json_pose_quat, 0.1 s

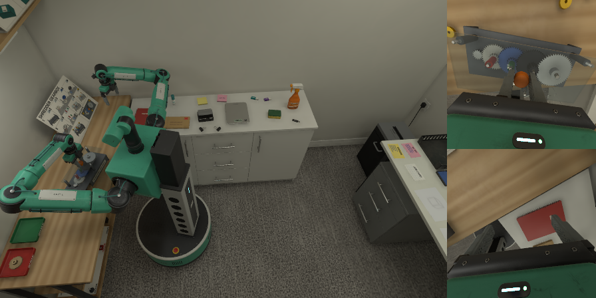R 457 -463 214, 1 0 -100, -8 -100 0, 110. L 442 29 145, 1 0 -100, 0 -100 0, 27. Base. Camera -552 720 1406, 13 -60 -79, -98 -20 0
{"right": {"position": [0.457, -0.463, 0.214], "rotation": [0.001, -0.999, 0.038, -0.003], "gripper": 0.110}, "left": {"position": [0.442, 0.029, 0.145], "rotation": [0.001, -1.000, 0.000, -0.003], "gripper": 0.027}, "base": [0.000, 0.000, 0.000]}

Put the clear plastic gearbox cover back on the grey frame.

{"left": {"position": [0.442, 0.029, 0.139], "gripper": 0.000}}
